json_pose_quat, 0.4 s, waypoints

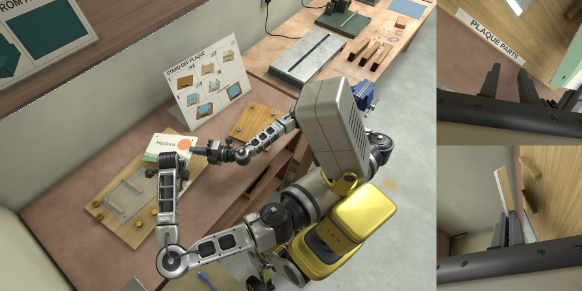R 505 233 97, 74 65 -15, -12 -10 -99, 3. L 402 348 96, 11 -15 -98, 73 -66 18, 29. Base. Camera -90 514 1030, 48 -33 -81, -57 -82 0
{"right": {"position": [0.505, 0.233, 0.097], "rotation": [0.592, -0.692, 0.315, -0.269], "gripper": 0.003}, "left": {"position": [0.402, 0.348, 0.096], "rotation": [0.090, 0.909, 0.405, 0.019], "gripper": 0.029}, "base": [0.000, 0.000, 0.000]}

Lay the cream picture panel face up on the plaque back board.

{"right": {"position": [0.489, 0.154, 0.119], "rotation": [0.656, -0.714, 0.186, -0.159], "gripper": 0.000}, "left": {"position": [0.380, 0.323, 0.109], "rotation": [0.309, 0.893, 0.320, 0.062], "gripper": 0.026}}
